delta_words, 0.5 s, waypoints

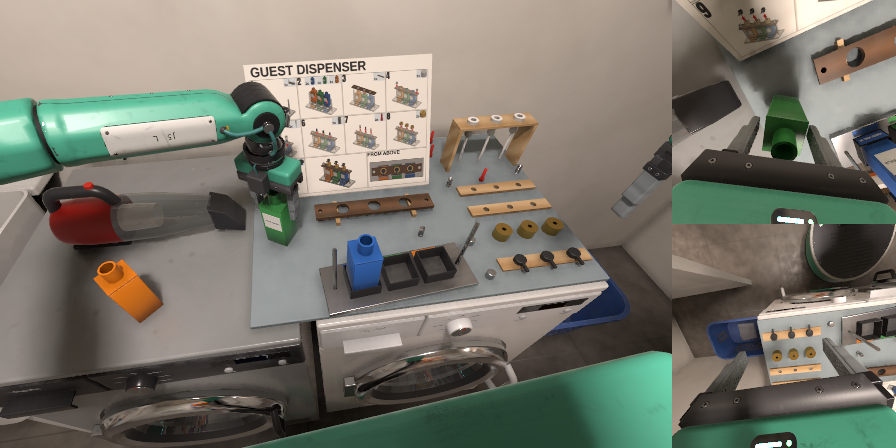R 465 323 318, 0 100 0, -98 0 -20, 110. L -121 462 440, 0 100 0, 92 0 -40, 70. Base. Camera 567, 0 76 65, 100 0 0

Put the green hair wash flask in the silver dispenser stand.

R right 0 tipaway 0 L right 1 up 2 close 32
